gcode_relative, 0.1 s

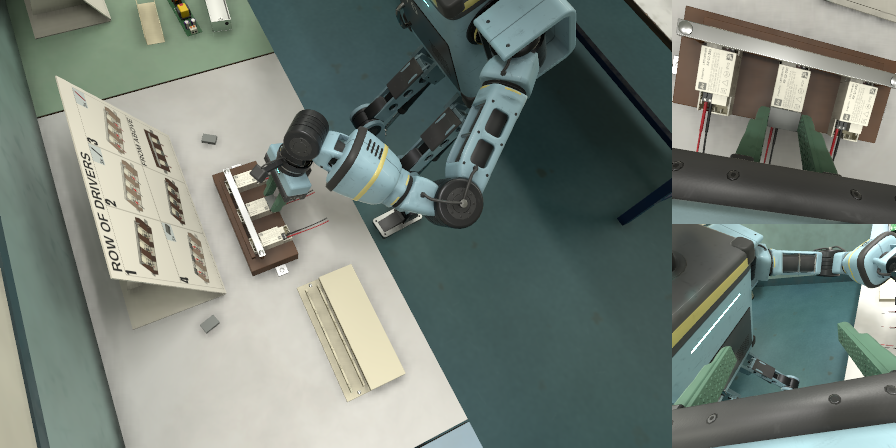R 365 -78 349, -44 82 -35, 89 44 -10, 110. L 588 235 63, 34 -1 -94, -4 -100 0, 32. Base. Camera 773 706 1005, -27 -34 -90, -88 46 9

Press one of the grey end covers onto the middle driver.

T2 G91 G1 X0.0 Y0.0 Z0.0 A0.0 B0.0 C0.0 S0.1
